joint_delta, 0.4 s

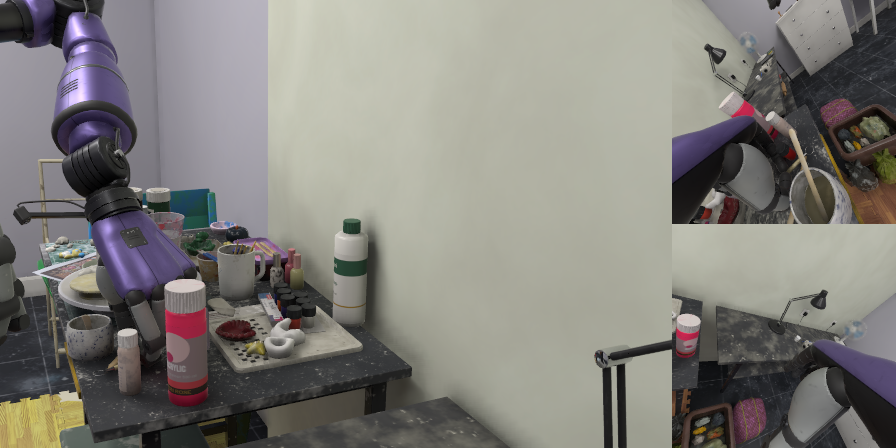R joints 100 17 -84 115 60 -99 94, 662 25 269, 0 0 -100, 100 0 0, 168, tips 26 -18 216, 37 182 218, 7 183 219, -22 184 213, -49 181 180. L joints -52 110 27 126 42 -29 49, 621 449 4, 5 7 -100, -86 51 0, 0, tips 30 -69 195, 31 -97 197, 12 -78 112, -16 -74 100, -39 -72 91. Torso joints 396. Camera 1278 -495 551, -31 91 -27, 94 33 3

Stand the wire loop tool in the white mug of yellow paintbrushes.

L494501502498495501503500t500499499i500503499m500500500r499500500l500500500
